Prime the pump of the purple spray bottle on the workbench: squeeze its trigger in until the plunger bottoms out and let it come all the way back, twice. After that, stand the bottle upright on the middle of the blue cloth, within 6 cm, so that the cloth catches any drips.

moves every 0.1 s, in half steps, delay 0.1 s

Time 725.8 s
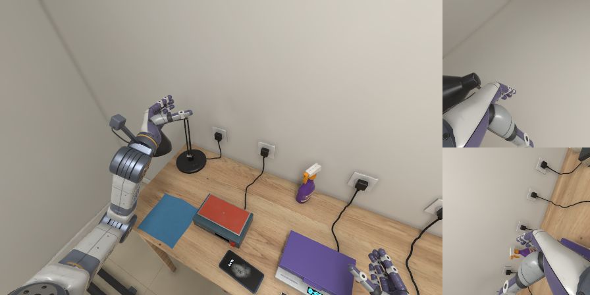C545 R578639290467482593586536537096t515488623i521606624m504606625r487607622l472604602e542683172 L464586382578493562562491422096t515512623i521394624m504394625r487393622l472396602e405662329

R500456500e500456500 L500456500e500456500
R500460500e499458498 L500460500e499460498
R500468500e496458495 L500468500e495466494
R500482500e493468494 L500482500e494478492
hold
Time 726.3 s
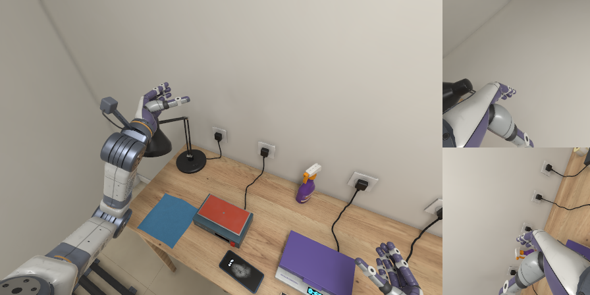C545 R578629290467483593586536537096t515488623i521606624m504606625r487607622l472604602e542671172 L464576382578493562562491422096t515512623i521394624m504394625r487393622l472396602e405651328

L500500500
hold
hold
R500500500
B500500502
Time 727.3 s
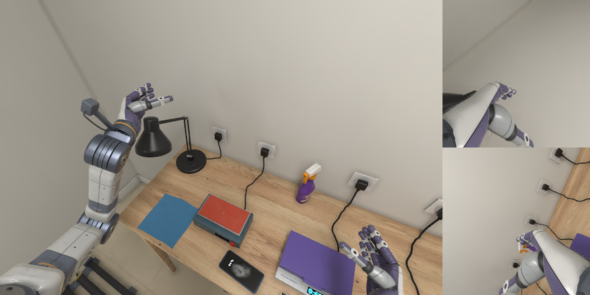C545 R570629302458482589582536545096t515488623i521606624m504606625r487607622l472604602e544670178 L448575382571493570569491428096t515512623i521394624m504394625r487393622l472396602e396650324

B500500567
B500500562
B500500554
B500500540
B500500523
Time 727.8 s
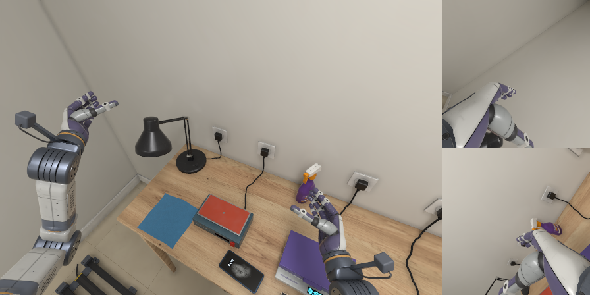C545 R548629327439482577569536563096t515488623i521606624m504606625r487607622l472604602e551670200 L411575377554493584583491445096t515512623i521394624m504394625r487393622l472396602e373650308

hold
hold
hold
hold
hold
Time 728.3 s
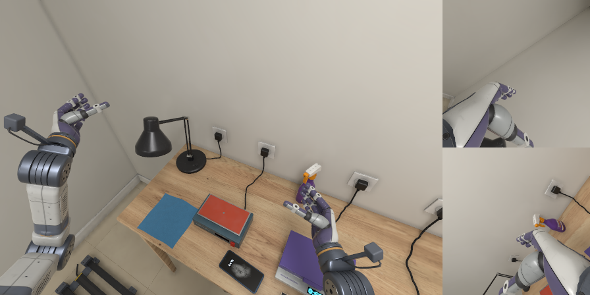C545 R545629329437482576568536564096t515488623i521606624m504606625r487607622l472604602e551670204 L407575376552493585585491448096t515512623i521394624m504394625r487393622l472396602e369650305

hold
R510506508498500492500
R524514518497502484500
R536522525496502478500
R541526532495502474500
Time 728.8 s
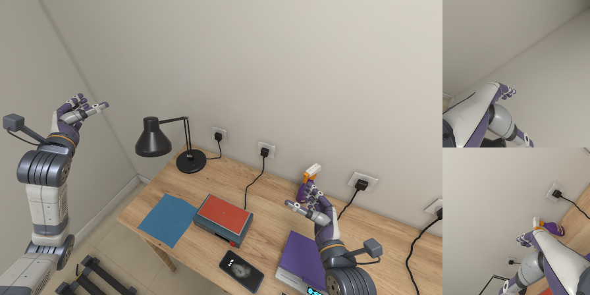C545 R548631331437488577571531563096t515488623i521606624m504606625r487607622l472604602e554668205 L407575376552493585585491448096t515512623i521394624m504394625r487393622l472396602e369650305

R546528538494502468500
R550530541492504464500
R552534542491504462500
R552534542492504464500
R552534542494504463500
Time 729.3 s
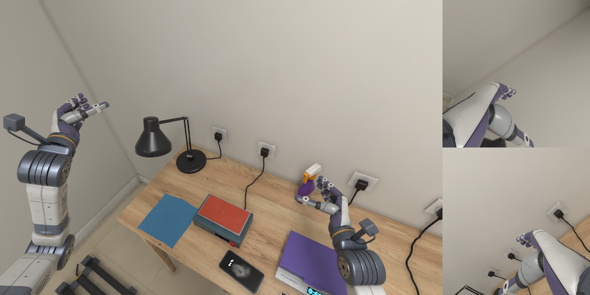C545 R561640341438512578579512560096t515488623i521606624m504606625r487607622l472604602e565661211 L407575376552493585585491448096t515512623i521394624m504394625r487393622l472396602e369650305

R552532542494504463500
R552534542491504462500
R551534545491504462500
R550536545491504462500
R549538548494504463500
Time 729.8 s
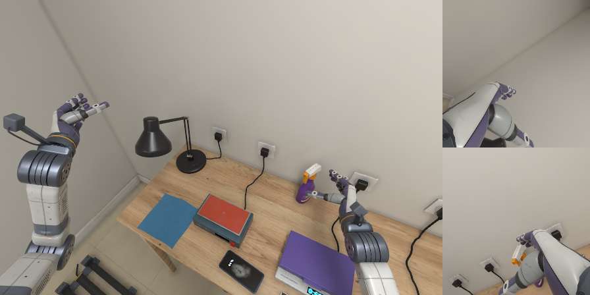C545 R574649353449536578581489558096t515488623i521606624m504606625r487607622l472604602e573655219 L407575376552493585585491448096t515512623i521394624m504394625r487393622l472396602e369650305

R547540549494504463500
R542542553492504464500
R528542555494504472500
R510542555496504482500
R494536549498502490500
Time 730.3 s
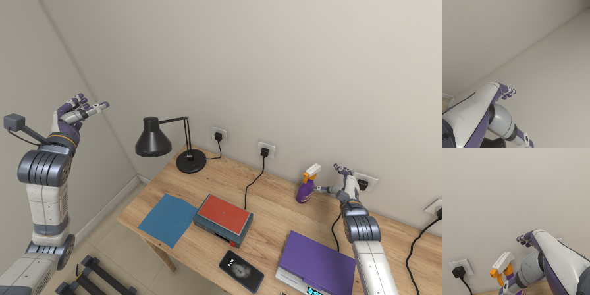C545 R585661366464553577576469557096t515488623i521606624m504606625r487607622l472604602e575653232 L407575376552493585585491448096t515512623i521394624m504394625r487393622l472396602e369650305

R486526537
R490514520
hold
hold
hold
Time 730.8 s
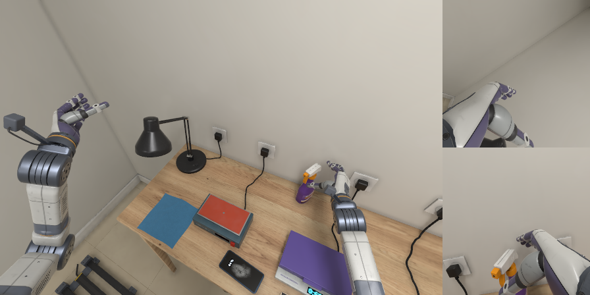C545 R583665373466554577575467557096t515488623i521606624m504606625r487607622l472604602e571656240 L407575376552493585585491448096t515512623i521394624m504394625r487393622l472396602e369650305

hold
hold
R502512508
R501526517
R497534528
R494534534
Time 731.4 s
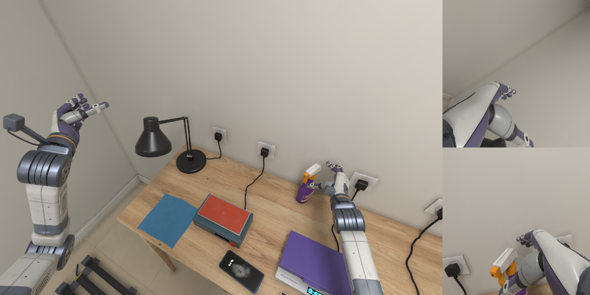C545 R583668374466554577576468557096t515488623i521606624m504606625r487607622l472604602e570656242 L407575376552493585585491448096t515512623i521394624m504394625r487393622l472396602e369650305

R490532535
R487524530
R490516522
R492510517
R497506508
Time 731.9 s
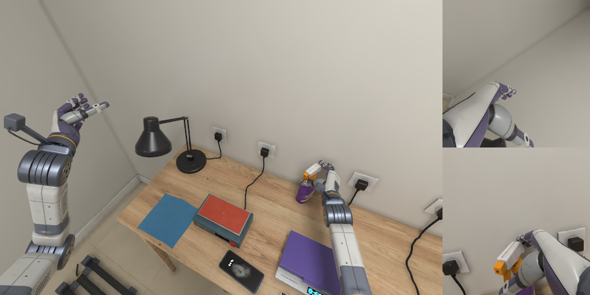C545 R581675382466554577576468557096t515488623i521606624m504606625r487607622l472604602e566658250 L407576376552493585585491448096t515512623i521394624m504394625r487393622l472396602e369650305

hold
hold
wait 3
Rt500511501i500489501m500488500r500488500l500491504
hold
Rt500513501i500486501m500488500r500489500l500493504
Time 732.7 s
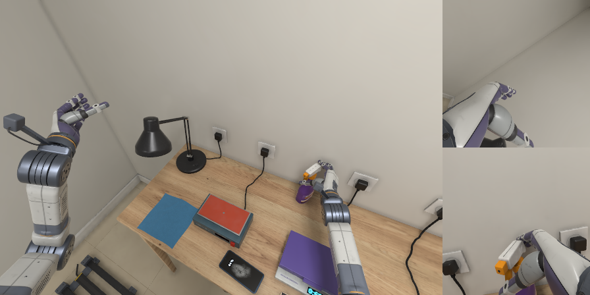C545 R581676383466554577576468557096t515490624i521603625m504604625r487605622l472603603e565658251 L407575376552493585585491448096t515512623i521394624m504394625r487393622l472396602e369650305

R500500500502500499500t500499500i500502500m500488500r500489500l501494503
Rt500518502i500493501m500497500r500496500l501497502
R503500501503500497500t501537500i499483501m500494500e494506501
R501500502502500495500t503553494i499474500m500491499e490508502
R501500502505500496500m500489499e489508501
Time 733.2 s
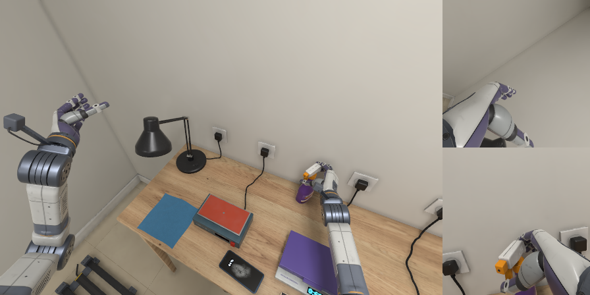C545 R581676383466554577575466557079t515500625i521594626m504593625r488590622l473592608e564659251 L407575376552493585585491448096t515512623i521394624m504394625r487393622l472396602e369650305

R500498500503500497500t506541492i499472499m500485499r500498500l500499501e489508501
R500498500503500497500t506540492e491506500
R500498500e496504500
Re498502501
hold
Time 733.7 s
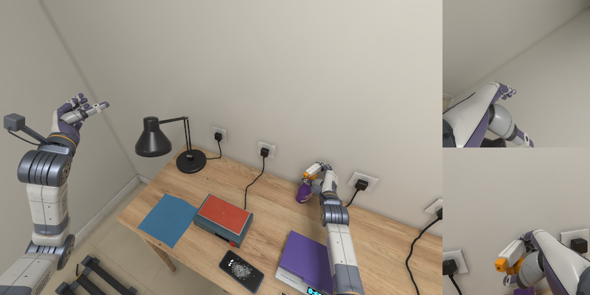C545 R581676383468553578574462556070t514507625i521592626m503591625r488589622l473591609e562660251 L407575376552493585585491448096t515512623i521394624m504394625r487393622l472396602e369650305

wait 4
R499496498
hold
hold
hold
R499496498497500503500t502521498i500486500m500494499
R499494498496500506500t501500500i500500501m500500501
R498494496494500507500t501498500i500502500m500502500r500502500l500502499
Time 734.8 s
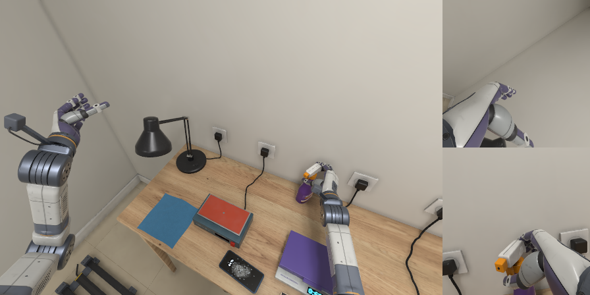C545 R581676383468554578574463556070t513506625i521592626m503591625r488589622l473591609e562660251 L407575376552493585585491448096t515512623i521394624m504394625r487393622l472396602e369650305

Rt502497501i500505500m500504500r500505500l500504499
R501498497499500503500t500496500i500505500m500511499r500511500l500512495
Rt501492499i500507499m501514499r500516500l499513494
Rt501491497i500508498r500512500
Rt501493498m501504500r500507500l499504498
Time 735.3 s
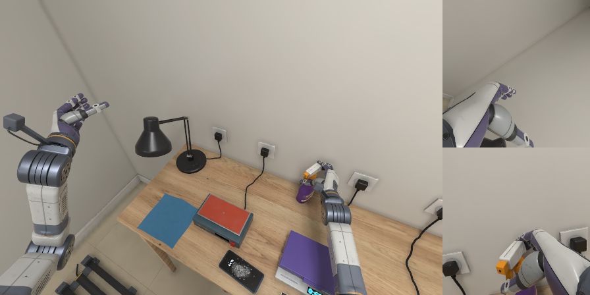C545 R581675383466554577576467557094t514494624i521601625m503603625r487600622l473601604e563660251 L407575376552493585585491448096t515512623i521394624m504394625r487393622l472396602e369650305

Rt500498499i500503499
Rm500498500
Rm500499500
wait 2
R500502500
hold
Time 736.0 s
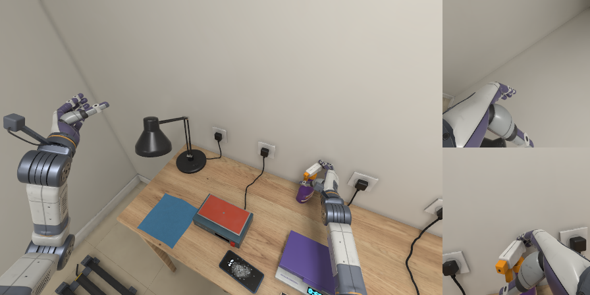C545 R581675383466554577576467557096t515488623i521606624m504607625r487607622l472605602e563660251 L407575376552493585585491448096t515512623i521394624m504394625r487393622l472396602e369650305

R498502501
hold
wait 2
Rt500508502i500493502m500495500r500495500l500496502
Rt500518502i500483502m500488500r500488500l501491505
Rm500488500
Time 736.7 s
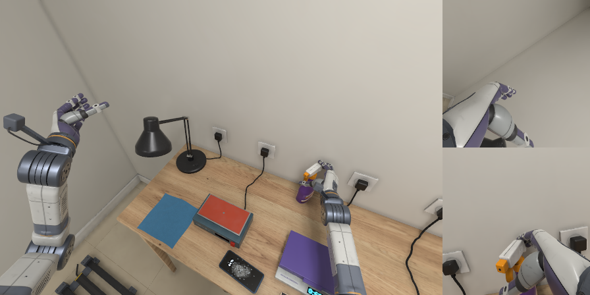C545 R580676383466554577576467557096t515489623i521605624m504606625r487606622l472604602e563660251 L407575376552493585585491448096t515512623i521394624m504394625r487393622l472396602e369650305

Rt500513500i500501500m500488500r500490499
R503500501501500497500t500502500i500501500m500498500l500495502
R503500501503500497500t501518501i500489501m500496500r500496500
R502500499503500497500t501535498i500474501m500491500
R500500500503500497500t502551493i500471500m500487500
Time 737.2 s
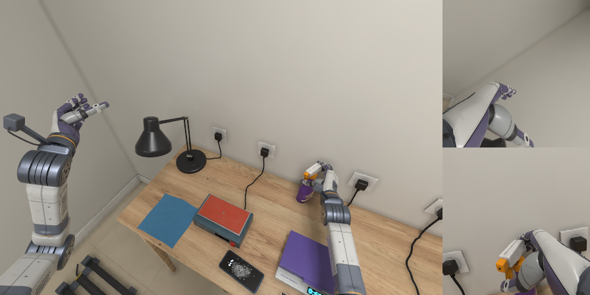C545 R581676383466554577575466557084t516497624i521598625m504596625r487592621l472593608e563660251 L407575376552493585585491448096t515512623i521394624m504394625r487393622l472396602e369650305

R501500502505500496500t503547493m500488500
R500500500505500496500t506543490i499470497m500484498r500496500l500496501
Rt506543490
R500498500r500496500
Ri499471498
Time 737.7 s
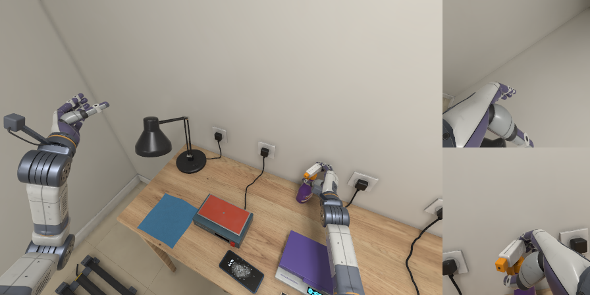C545 R581676383468553579574462556070t514507625i522592625m504591625r488588622l472590609e562660251 L407575376552493585585491448096t515512623i521394624m504394625r487393622l472396602e369650305

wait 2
Rt505539492i499476499m500488499
Rt504535494i499478499m500489499
R499496498t504533495i499479500
R499494498t504530496m500490500
Rt504529497
R499496498500500500500i499479500
Rt505535494i499477499m501489499
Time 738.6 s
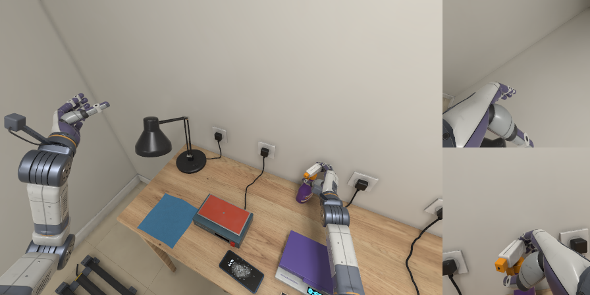C545 R581676383468553579574462556071t514506625i521592625m504591625r488586622l472589609e562660251 L407576376552493585585491448096t515512623i521394624m504394625r487393622l472396602e369650305

Rt506544490i499473498m501488498
R499496498498500501500t503523498i500487500m500494499
R499494498495500504500t500499500i501500500m499500500
R499494498494500507500t500497500i500502500m500502500r500502500l500502500
R499496498496500506500t501496500i500504500m500504500r500505500
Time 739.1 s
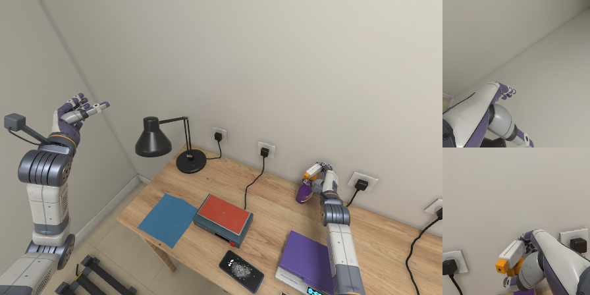C545 R581676383467554577575465556077t514501624i521593625m503592625r488586622l472589609e562660251 L407575376552493585585491448096t515512623i521394624m504394625r487393622l472396602e369650305

R499498498497500503500t500495500i500508500m501509500r500514500l500510496
Rt500490499i500512499m501514500r500519499l500512495
Rt501488497m501513499
Rt501494499i500504499m500506500r500508499l500508496
R501500497m500499500l500504498
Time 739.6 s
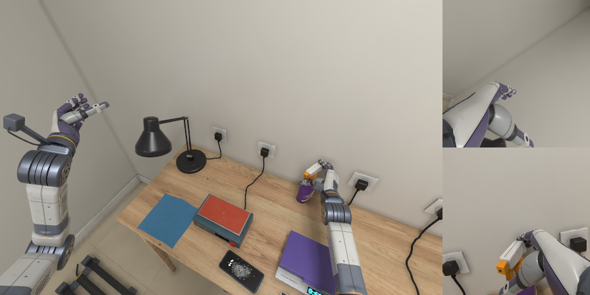C545 R581675383466554577575467557096t515486622i521607624m504608625r487607621l472602604e563660251 L407575376552493585585491448096t515512623i521394624m504394625r487393622l472396602e369650305

R504494489t500502501i500499501r500500501
R509494485499500503500
R511500482498500505500t500501500
R514516483499498507500
R518534481499498507500
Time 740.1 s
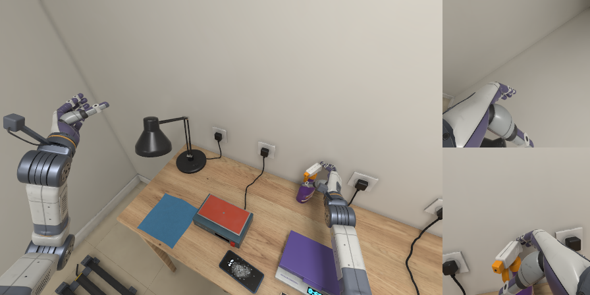C545 R582675380464554576576469557096t515488623i521604625m504606625r487607622l472604602e565659249 L407575376552493585585491448096t515512623i521394624m504394625r487393622l472396602e369650305

R517544485495500509500
R508540494494500511500
R502534504492500512500
R497528508494500511500
R496516506497500508500
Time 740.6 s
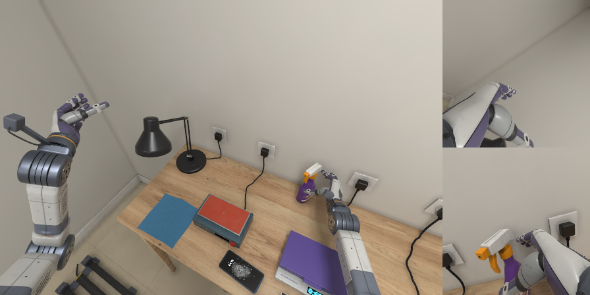C545 R585684378459554574578479559096t515488623i521604625m504606625r487607622l472604602e569655247 L407575376552493585585491448096t515512623i521394624m504394625r487393622l472396602e369650305

R497508503
hold
R500500500
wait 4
R500502500
hold
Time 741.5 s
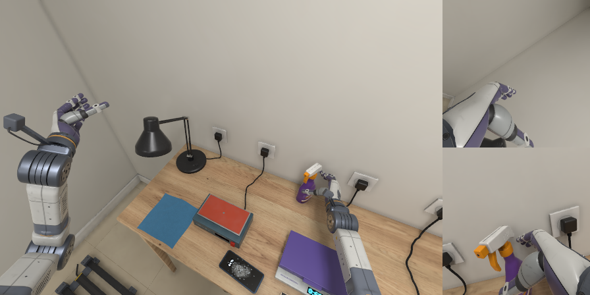C545 R584686378458553573579481559096t515488623i521604625m504606625r487607622l472604602e570654249 L407575376552493585585491448096t515512623i521394624m504394625r487393622l472396602e369650305

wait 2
R499500503t500506501i500497500m500496500r500496500l500498501
R498502505498500501500t500511502i500495501m500495500r500495500l500497502
R497502508i500496500m500495500
R495502509t500507501m500495500r500496500
R495502509t500505500m500495500r500496500l500497502
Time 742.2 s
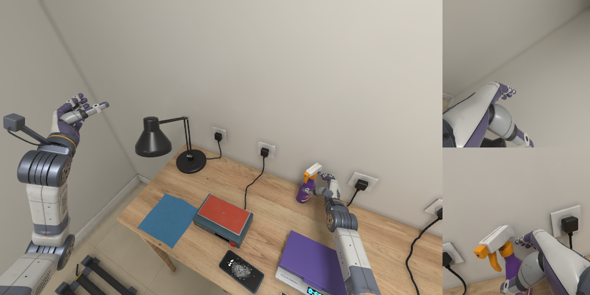C545 R584686379458554573579482559087t515497624i521596627m504602625r487602622l472602604e569654250 L407575376552493585585491448096t515512623i521394624m504394625r487393622l472396602e369650305

R495502509m500495500l500497502
R497502508t500504500i501509498m500495501r500496500l500497502
R496502506t500504500m500495500r500496500l500497502
R498502505t500505500m500495500l500496502
R498502505i500504499m500496500r500496500
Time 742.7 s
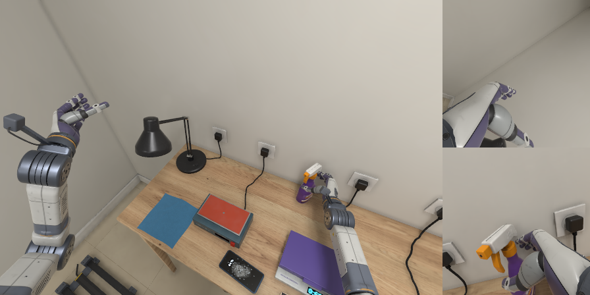C545 R583687381457554573579482559079t515503625i521600626m504594626r487597622l472598606e568654252 L407575376552493585585491448096t515512623i521394624m504394625r487393622l472396602e369650305

R498500505t500504500m500495500r500496500l500495502
R497500503t500504500m500495500r500496500l500496502
R499500503m500495500r500496500l500496502
R499502503t500503500m500495500r500496500l500496501
Rt500503500m500495500r500496500l500495500
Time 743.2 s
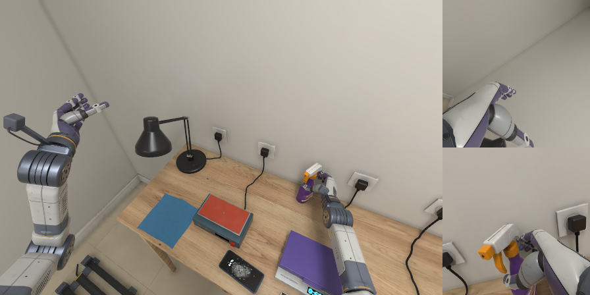C545 R582687382458554573579482559071t515509625i521604625m504587625r488591622l472591609e568654253 L407575376552493585585491448096t515512623i521394624m504394625r487393622l472396602e369650305

Rt500503500m500495500r500496500l500495500
R500498500t500503500m500495500r500496500l500495500
R500498500498500501500t500503500m500495500r500496500l500495500
Rt500503500m500495500r500495500l500495500
Rt500503500m500495500r500495500l500495500
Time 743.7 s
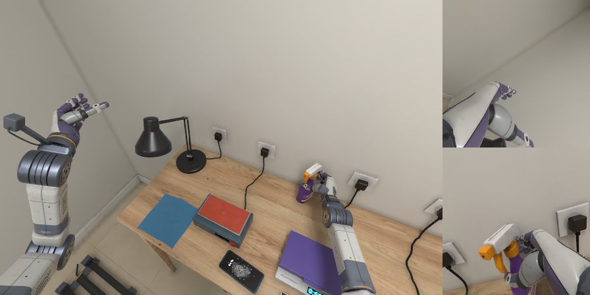C545 R582687383457554573579483559063t515513625i521604625m504579625r488585622l472583609e568654253 L407575376552493585585491448096t515512623i521394624m504394625r487393622l472396602e369650305

R500498500499500498500t500503500m500495500r500495500l500495500
Rt500503500m500495500r500495500l500495500
R498498501497500499500t500503500m500495500r500495500l500495500
R498498501497500499500t500503500m500495500r500495500l500495500
R498496501497500497500t500503500m500495500r500494500l500495500
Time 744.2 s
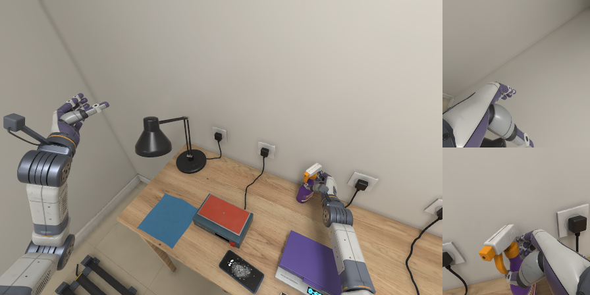C545 R582687383458555572579483559055t515517625i521604625m504572625r488577622l472575609e567654253 L407575376552493585585491448096t515512623i521394624m504394625r487393622l472396602e369650305

R500496500t500503500m500495500r500494500l500495500
Rt500503500m499500500r500494500l500495500
R500498500499500498500t500504500r500494500l500495500
Rt500504500m500501499r500494500l500495500
R498498501497502499500t500504500r500494500l500495500
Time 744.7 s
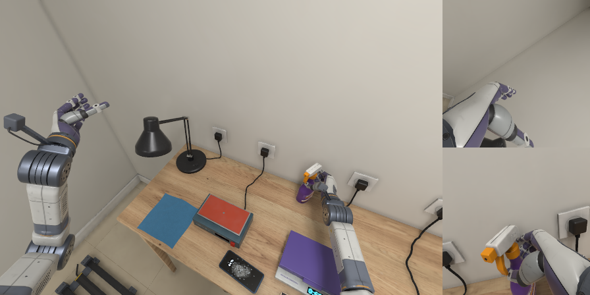C545 R582686383459557571578483560050t515522625i521604625m504569626r488569622l472567609e567655254 L407575376552493585585491448096t515512623i521394624m504394625r487393622l472396602e369650305

Rt500504500r500499500l500495500
R500500500500500500500t500504500l500495500
Rt500504500r500500499l501495500
Rt500504500l501495500
Rt499502500l500495500
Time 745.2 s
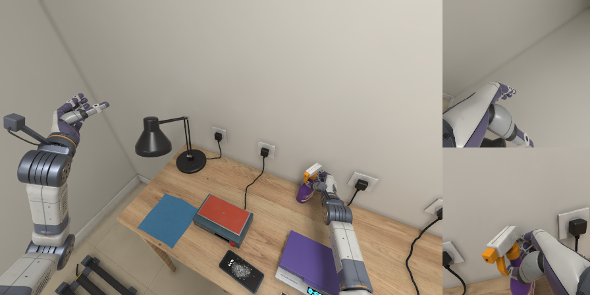C545 R582686383459558571579482559044t516527625i521604625m504569625r488566622l472559609e566655254 L407575376552493585585491448096t515512623i521394624m504394625r487393622l472396602e369650305

Rt501516495i500491503m500496499r500515500l499523500
R500500500t503532487i499481504m500492497l500527500
Rt505541479i499475504m500488496
Rt504534482i499481502m500485495
Rt504528485i500487500m501476492r500494499l500501499
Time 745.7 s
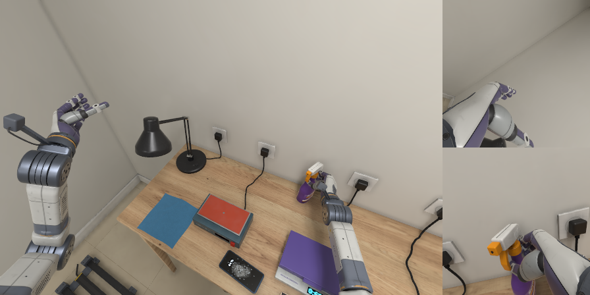C545 R582686383460558571579482559027t516539622i520587629m504574626r487580622l472581610e566655254 L407575376552493585585491448096t515512623i521394624m504394625r487393622l472396602e369650305

Ri500490500r500494499l500499500
Rt503528485m501475491r500494499
Rt503529484r500503500l500499500
hold
R500496500
